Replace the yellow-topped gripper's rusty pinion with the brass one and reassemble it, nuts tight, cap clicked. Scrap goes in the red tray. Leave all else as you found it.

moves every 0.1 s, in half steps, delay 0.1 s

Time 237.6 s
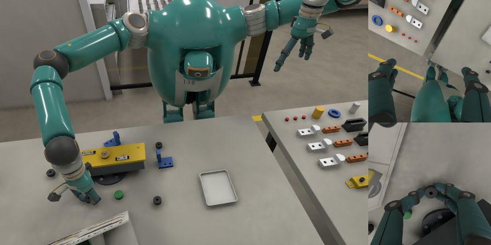C544 R430669339500600499416500554019t500482646i512518647m488519647e403594407 L593599428500600500419500441126t500575645i512426647m488426647e646560477

Rt500522490i500483493m500484494
Rt500523488i500482492m500483493
R500498500t500523488i500481492m500483493
R500490500t500519491i500484494m500486495
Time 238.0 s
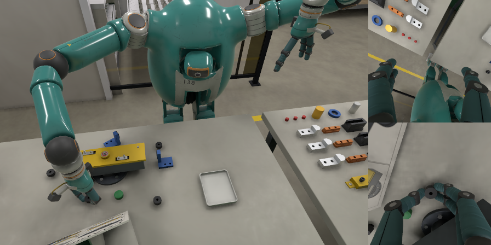C544 R430669339500600499416500554015t500484645i512516646m488517646e403594407 L593599428500600500419500441126t500575645i512426647m488426647e647560477

R500482500t500518492
R500476500
R500474500
R500482500
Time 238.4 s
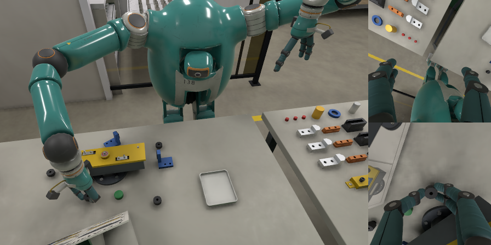C544 R430666339500600500416500554015t500484645i512517646m488517646e402593407 L593599428500600500419500441126t500575645i512426647m488426647e647560477

R500494500502500500500
hold
hold
hold
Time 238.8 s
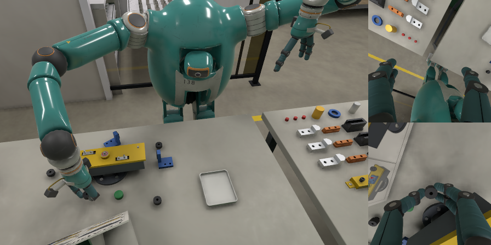C544 R430664339500600500416500554016t500484645i512517646m488517646e402592407 L593599428500600500419500441126t500575645i512426647m488426647e647560477

hold
R496478502500492500500
R492458507500480500500
R487454515500454500500
R484462525500430500500
